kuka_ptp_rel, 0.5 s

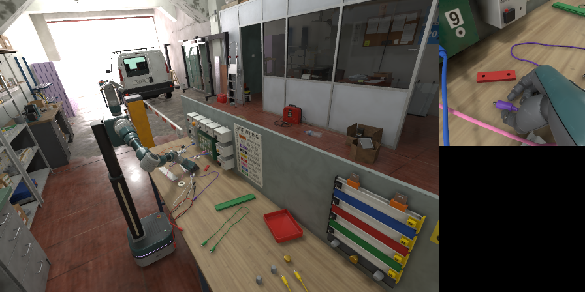R joints 21 64 -62 116 -2 -71 151, 479 -287 876, 53 25 -81, 37 -93 -4, 8, tips 15 31 124, 16 64 125, 6 44 73, -10 40 65, -21 39 59. Torso joints 799. Base. Camera 2 -1700 1763, 40 81 -44, 86 -49 -11

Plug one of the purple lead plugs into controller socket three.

PTP_REL {A1 -0.11, A2 -0.22, A3 -0.02, A4 -0.41, A5 -0.20, A6 0.24, A7 0.06}
GRIP(13.6)
SET_thumb({thumb_x 0.7, thumb_y 1.2, thumb_z -0.1})
SET_middle({middle_x 0.0, middle_y -0.1, middle_z 1.2})
SET_little({little_x -0.3, little_y -0.1, little_z 1.1})
